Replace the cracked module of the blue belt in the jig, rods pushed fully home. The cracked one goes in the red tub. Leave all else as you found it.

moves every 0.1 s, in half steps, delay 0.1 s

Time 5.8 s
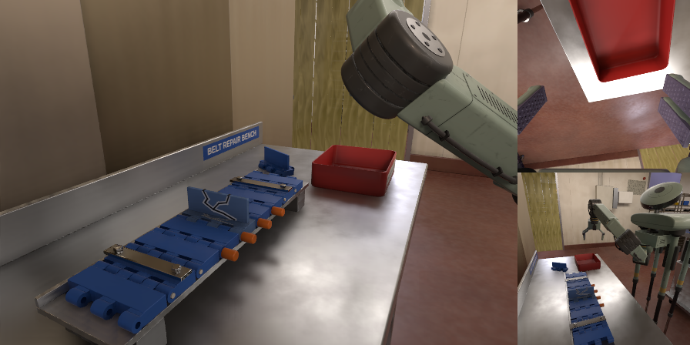C518 R570524456515596524424496565120e540505363

hold
B498498503
B493493512
B487485524
B480477536
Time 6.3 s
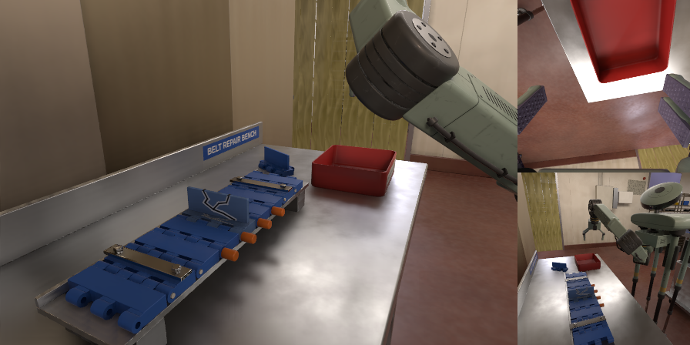C518 R569524455515596524423496563120e541505362

B475471546
B471465554
B467461562
B466459564
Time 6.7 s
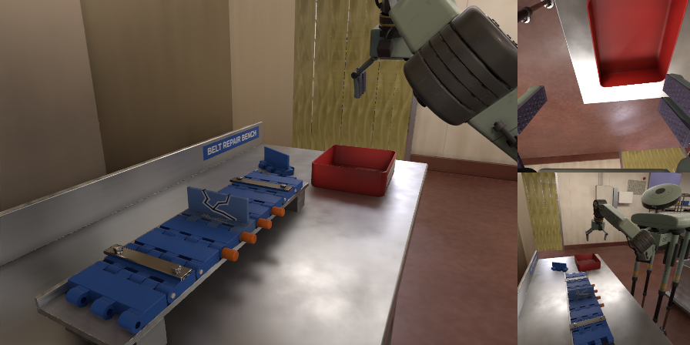C518 R572524449511596526414496552120e555505354

B466458565
B467459564
B468461561
B472467553
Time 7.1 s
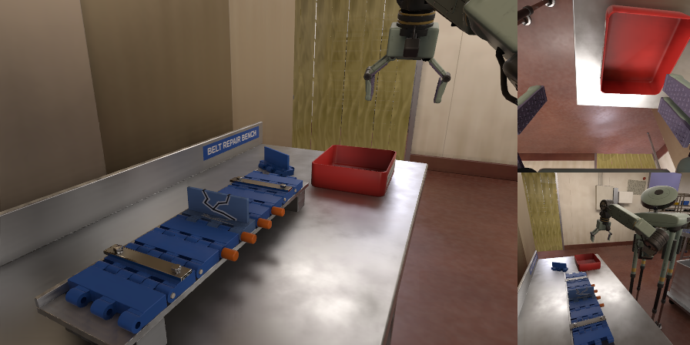C518 R576524442506596528406496534120e578505345

B475472546
B481479535
B487485523
B494493511
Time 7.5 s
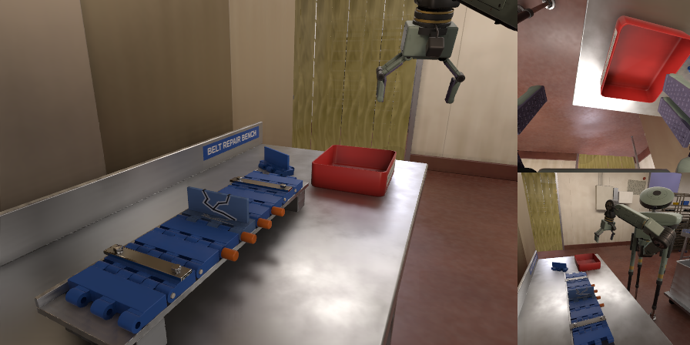C518 R579524438502596528403496522120e595505341

hold
hold
hold
hold
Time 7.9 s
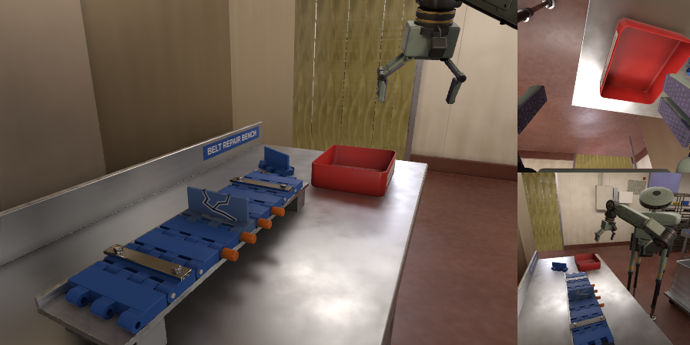C518 R579524437502596528402496521120e598505341

hold
hold
R489500496497506505460
R478500489495514512460
R465500482491520518460
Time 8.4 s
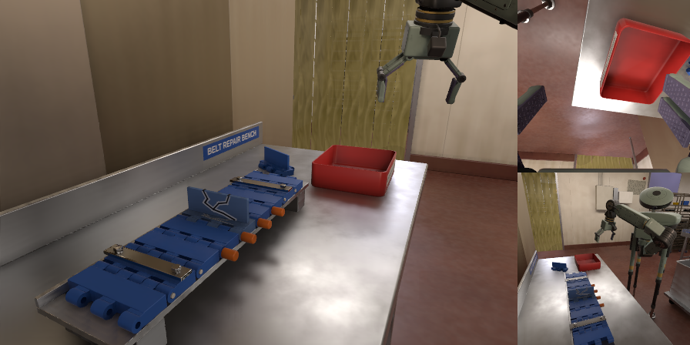C518 R578524437501596527403495523120e598505341

R458500477489524522460
R454500476488526523460
R456500474488526523460
R453502471488528523460e493514495
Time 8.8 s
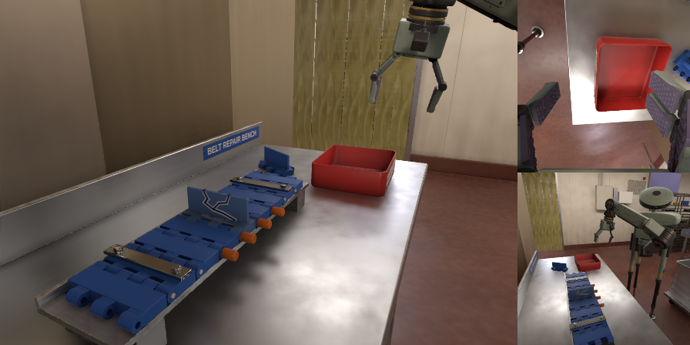C518 R570524432491597521410483540093e597505342

R455502470488526523460e495516491
R456502469489526524460
R457502466489526524460
R457502463487528526468
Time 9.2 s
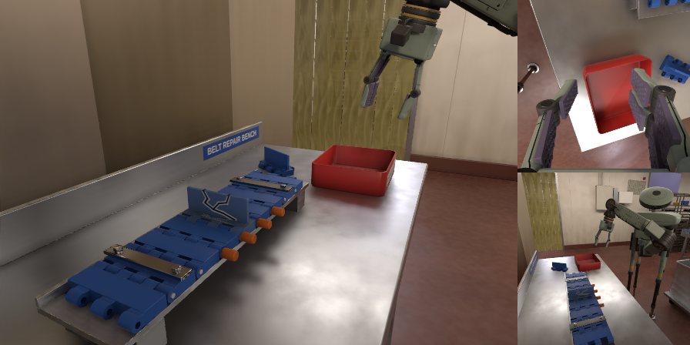C518 R560524426478596516424473559056e596508340

R456504461486528524500
R457506460488526523500
R459508459488526523500
R460508455489526524500
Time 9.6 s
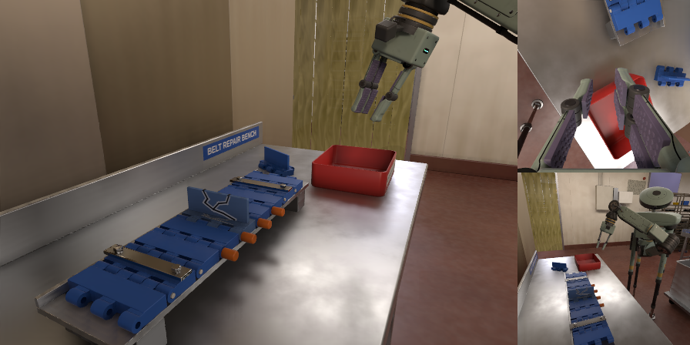C518 R551525418464592513443467575024e598513335

R460508455489526524500e513542466
R462510454488526523500
R464514452488526523500
R464516449488526523500
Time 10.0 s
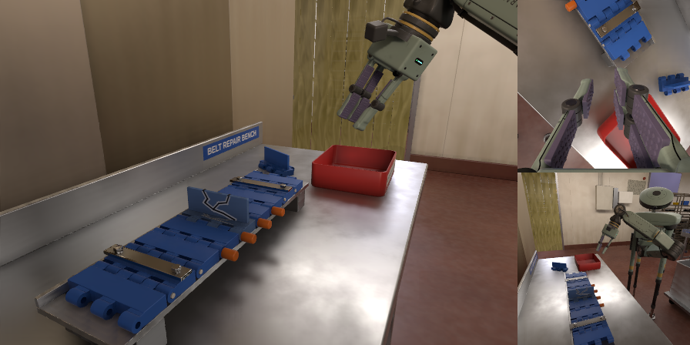C518 R542527408451586514465466587024e601521328

R465518448488526523500
R465522448489528524500
R467524447489528524500
R470526447488526523500
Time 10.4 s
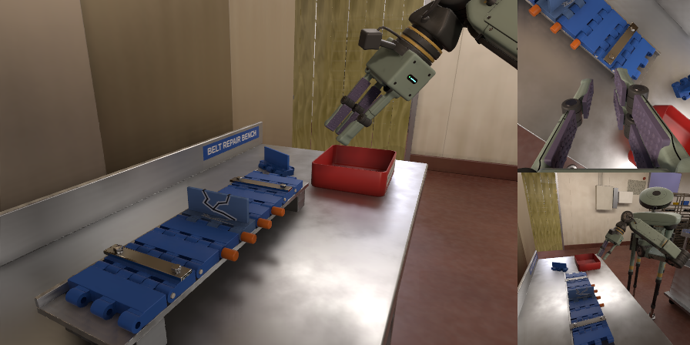C518 R534531397440578518490470595024e607533319

R473530448488526523500
R473536448488528523500
R473540448488528523500
R474542449489526524500
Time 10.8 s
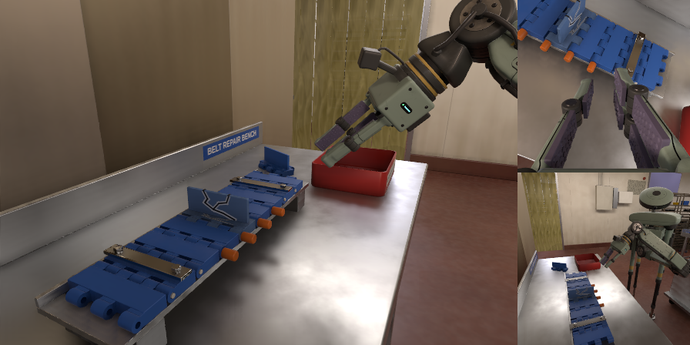C518 R528536387432570524511478597024e615548312

R475546448489526524500
R476552452488526523500
R477552457489524522500
R482544466491520518500
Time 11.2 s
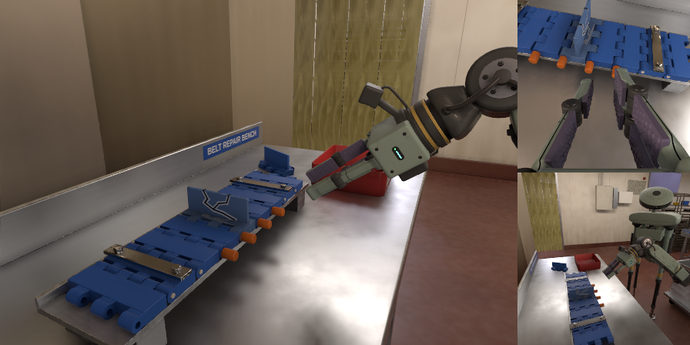C518 R522548375426558534536492593024e625566310

R488534473495516512500
R495516488497508505500
hold
R500500500
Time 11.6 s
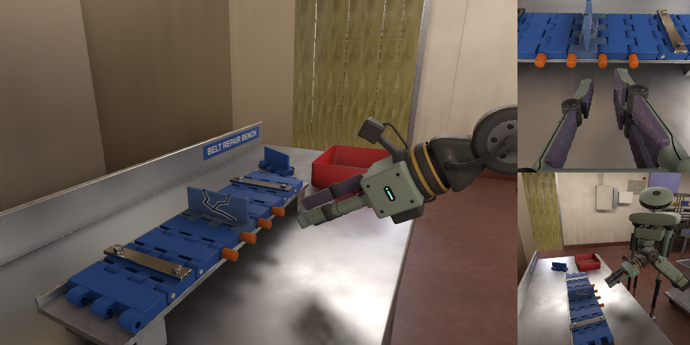C518 R519555369425553540547500588024e629576310

hold
hold
hold
R482512510
R463526518
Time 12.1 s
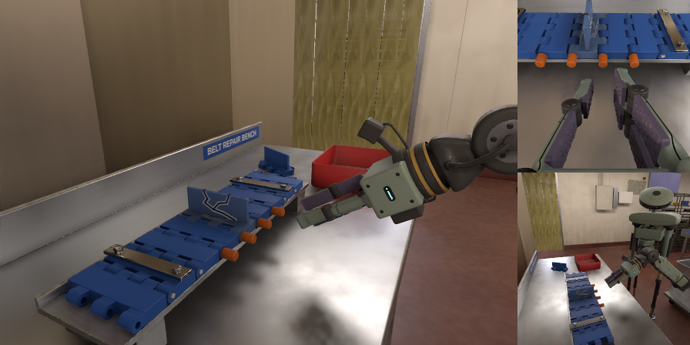C518 R519555369425553540547500588024e629576310

R451534525
R449532523498498501500
R457526523
R467516517
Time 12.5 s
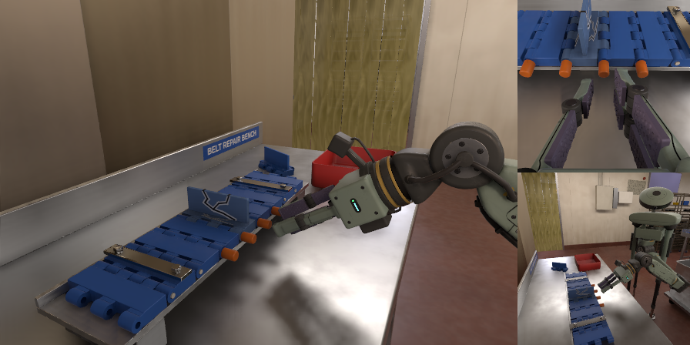C518 R510561374425553539546500589024e623577313

R482506510
hold
hold
hold
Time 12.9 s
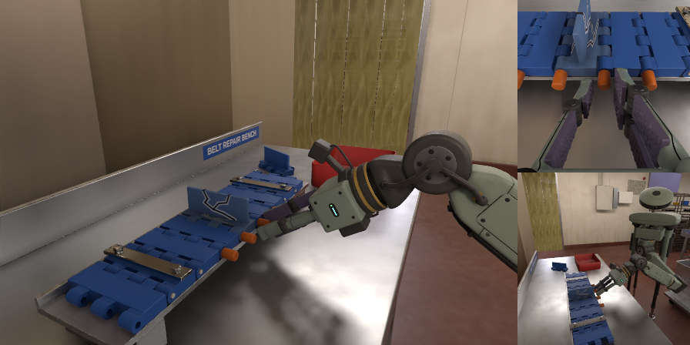C518 R505563376425553539546500589024e619577315

R500500500500500500483
hold
hold
hold
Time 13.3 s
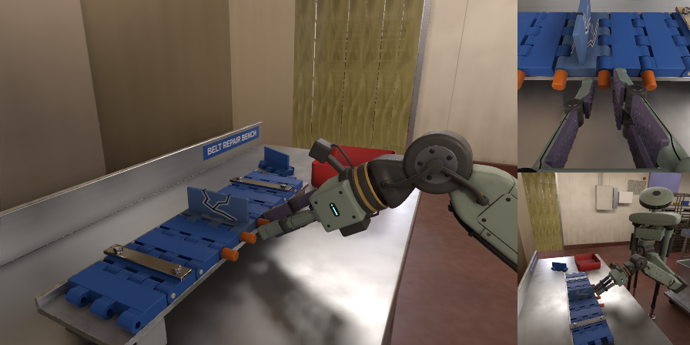C518 R505563376425553539546500589018e619577315

hold
hold
R504500499
R520500489
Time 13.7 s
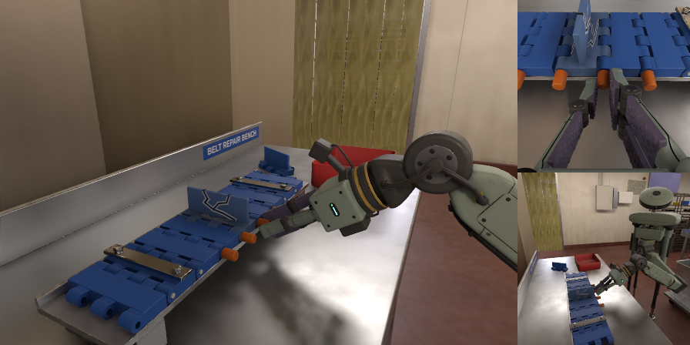C518 R505563376425553539546500589013e619577315

R538500480e532518492
R551500474
R558502470502500499500
R560500469
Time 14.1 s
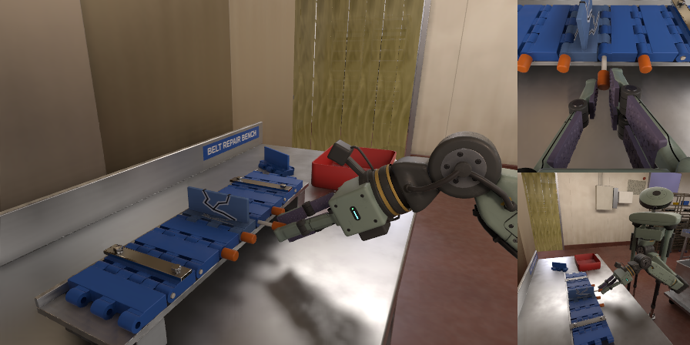C518 R513563372424553538546501589013e626580313

R560500469
R555500473
R540500480
R522500489
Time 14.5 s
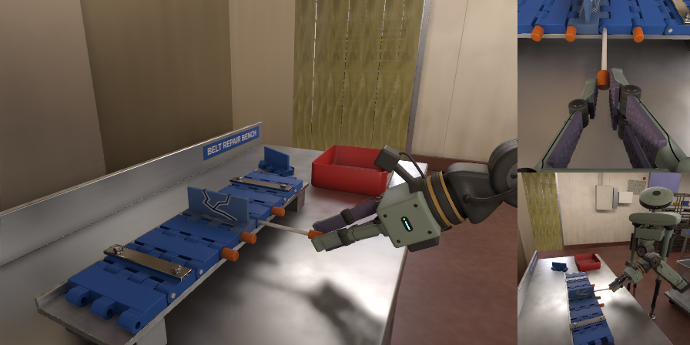C518 R524563366424553539546500589013e638584311

hold
hold
hold
hold
R500500500500500500511
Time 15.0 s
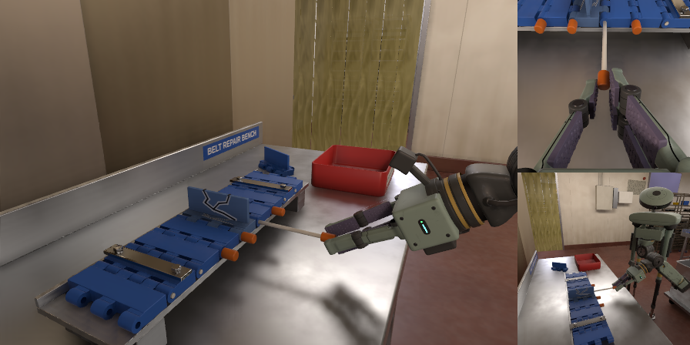C518 R528563364425553539546500589013e640585311

hold
hold
hold
R500498500
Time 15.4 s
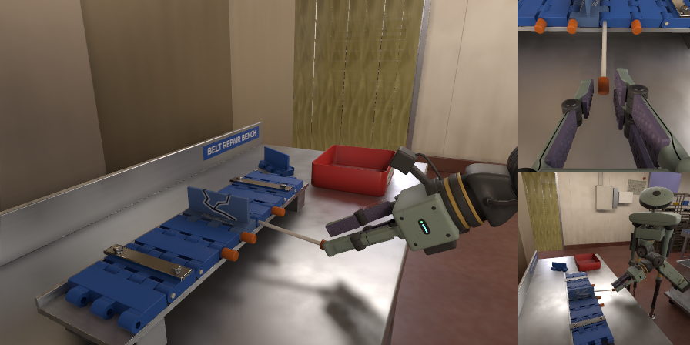C518 R528563364425553539546500589024e640585311

R500478500
R496460498
R477456493
R454468488
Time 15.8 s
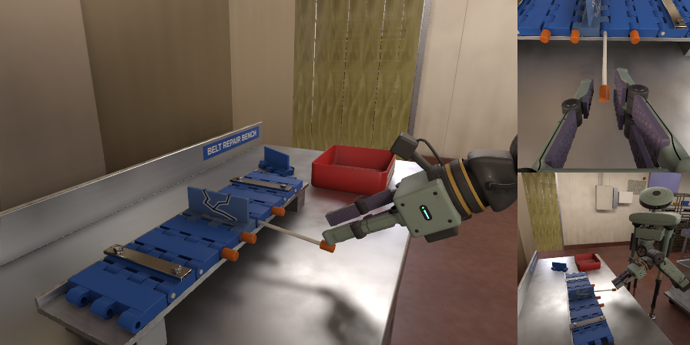C518 R527557364425553539546500589024e639581310

R432484483
R424502482
R426518491
R434528502
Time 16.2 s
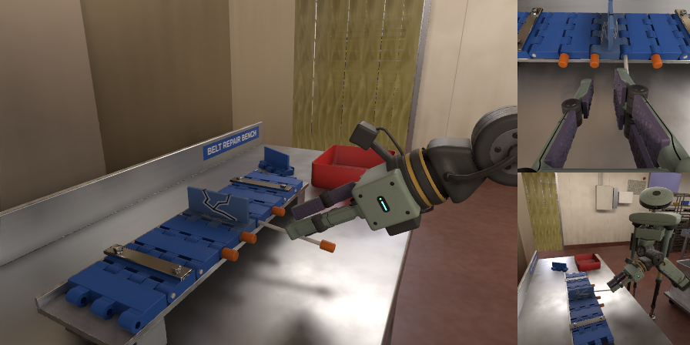C518 R513555361425554539546499589024e629575310

R448532512
R460532517
R469526515
R476516512
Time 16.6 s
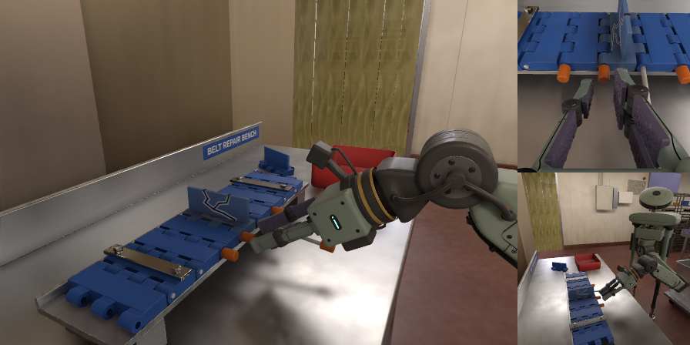C518 R502561364425553539546500589024e622576313

R485508507
hold
hold
hold
R500500500500500500484
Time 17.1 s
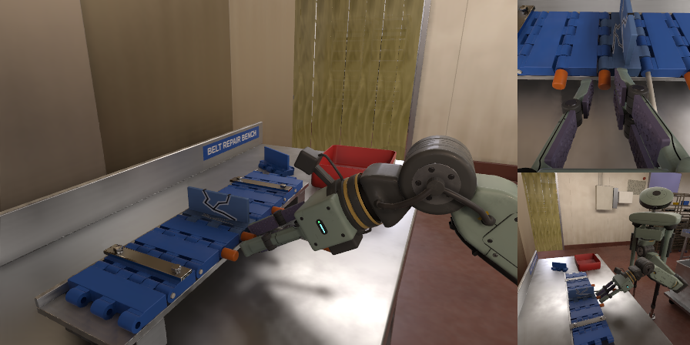C518 R500563365425553539546500589024e619576315

hold
hold
hold
hold
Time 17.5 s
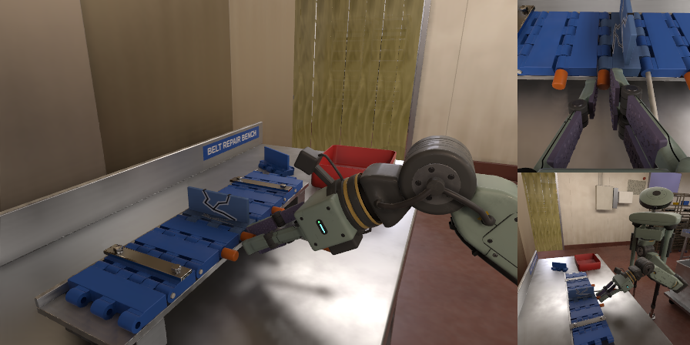C518 R500563365425553539546500589014e619576315

hold
R513500494
R536500484
R557500472
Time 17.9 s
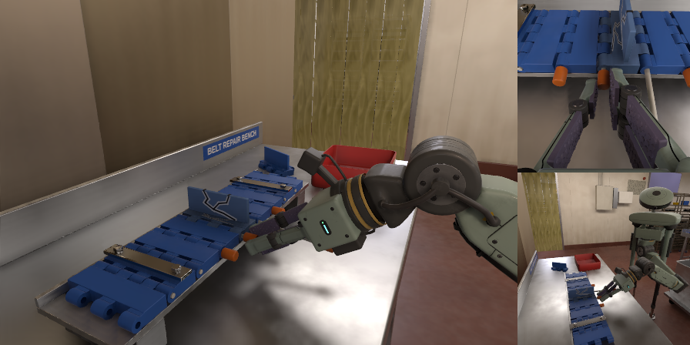C518 R502563364425553539546500589013e620577314

R567500466
R571500463
R574500460
R569500464
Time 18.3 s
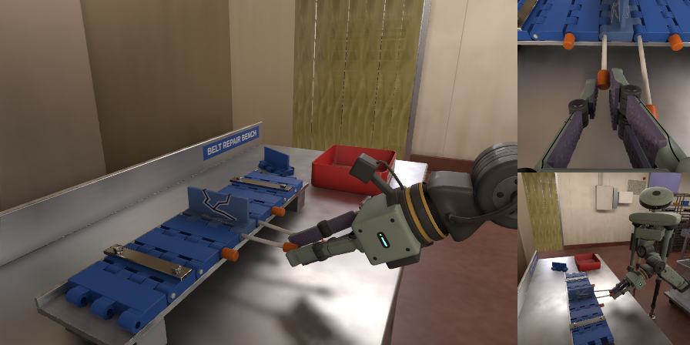C518 R516563356424553538545500589013e632581311

R561500471
R544490475
R524474473
R492466478
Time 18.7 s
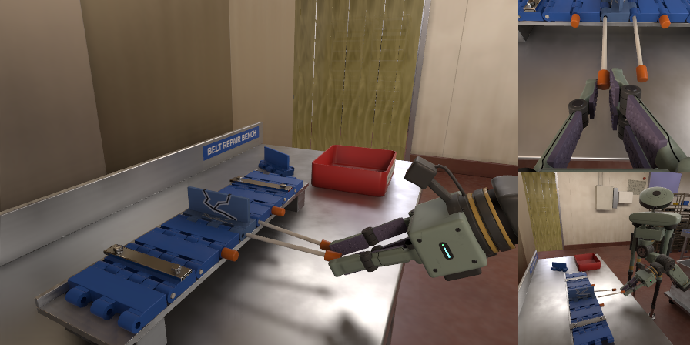C518 R528561350425553539546500589013e644584310

R454472488
R425484507
R410494529
R412502541
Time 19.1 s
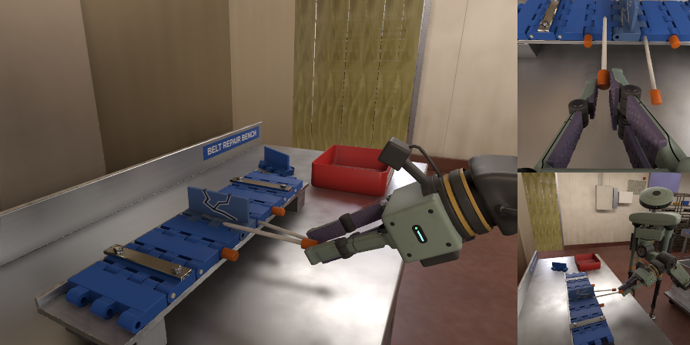C518 R517556349425554539546499589013e636577309

R415506544
R434510533
R461520522
R485522507
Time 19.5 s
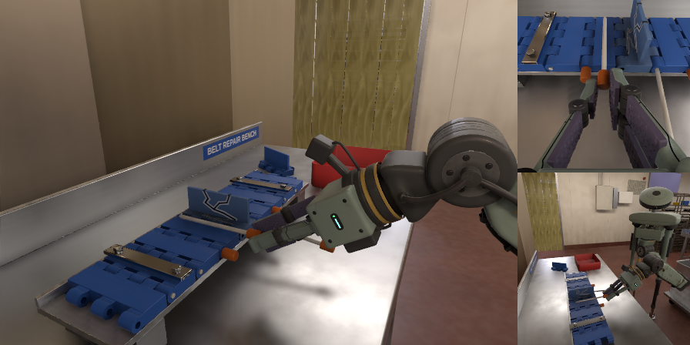C518 R501558357425554539546500589013e622572312

hold
hold
hold
R498500501500500500513
hold
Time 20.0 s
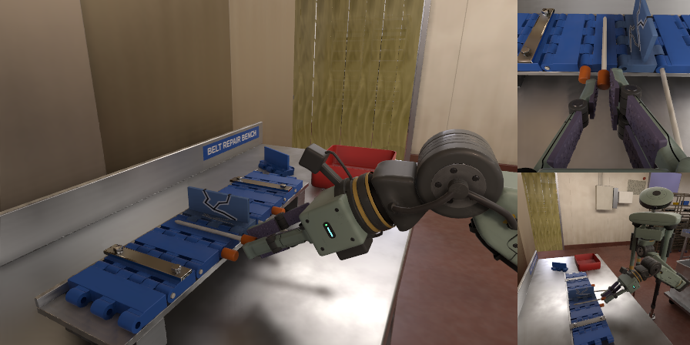C518 R500560357425553539546500589013e621574313

hold
hold
hold
hold
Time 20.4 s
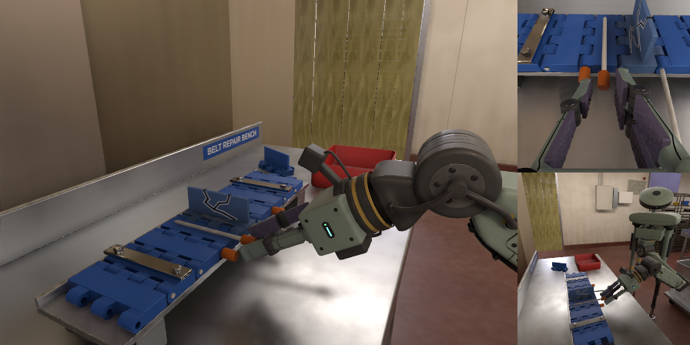C518 R500560358425553539546500589026e621574313

R506488498
R513466494e500490497
R515446503499500498500
R507440525496500495500
R492446550495500491500
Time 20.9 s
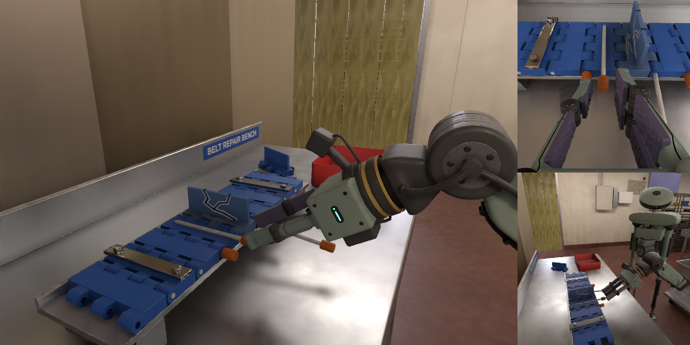C518 R502554357425554539546500589026e621571312

R480460568495500488500
R466480572494500489500
R450504562
R443522547500500497500
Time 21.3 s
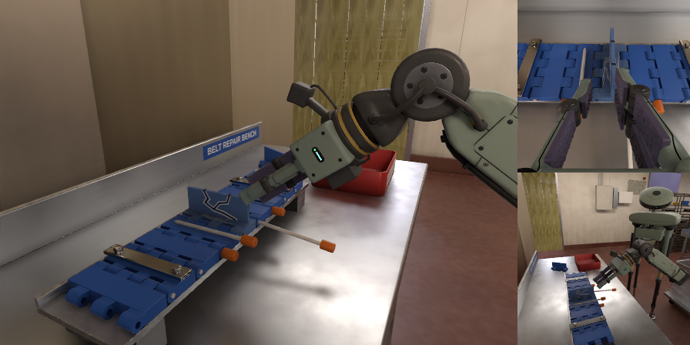C518 R498545370429560536546500589026e610558316

R445530534
R453530525500500500500
R464524516
R478518511
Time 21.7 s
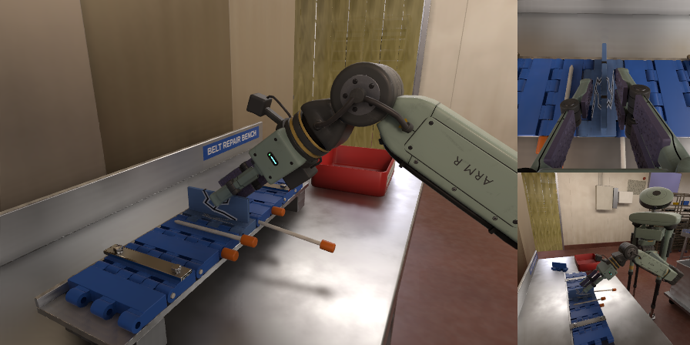C518 R487550379430562537546499589026e601556322

hold
hold
hold
hold
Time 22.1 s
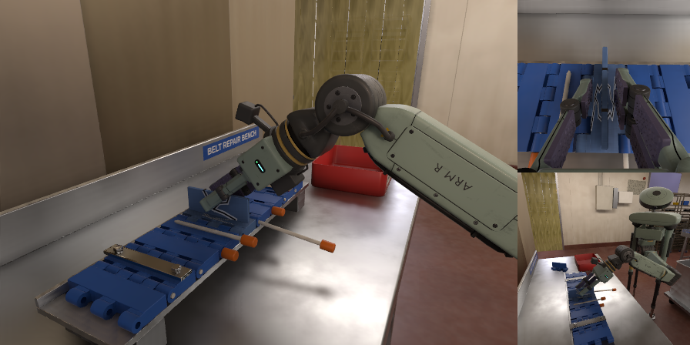C518 R484553380430562536546500589026e599557324

R499500498500500500474
hold
R500500500
hold
hold
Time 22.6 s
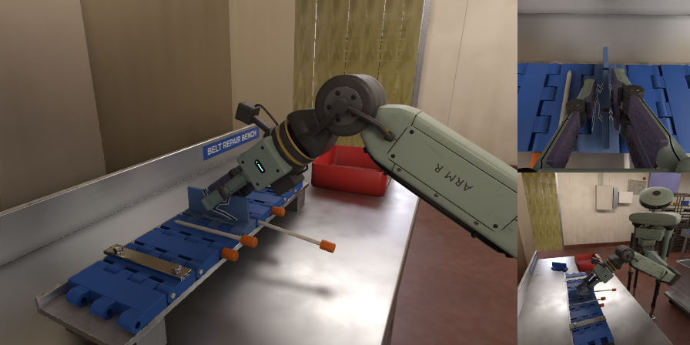C518 R484553380430562536546500589014e599557324

hold
hold
hold
R500498500
R500482500
